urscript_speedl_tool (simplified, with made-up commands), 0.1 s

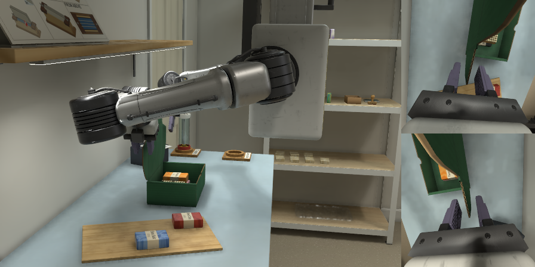R -125 330 1656, -6 89 -45, -99 0 13, 32. L -163 331 1349, 6 89 45, 99 -1 -13, 32. Base. Camera 524, 0 21 98, 100 -2 0

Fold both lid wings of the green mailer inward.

right: speedl(in_tool([0.002, -0.001, 0.004, 0.00, 0.00, 0.00]), a=5)
right: rq_move(168)
left: speedl(in_tool([0.000, 0.000, 0.000, 0.00, 0.00, 0.00]), a=5)
left: rq_move(169)
set_base([0.000, 0.000, 0.00])
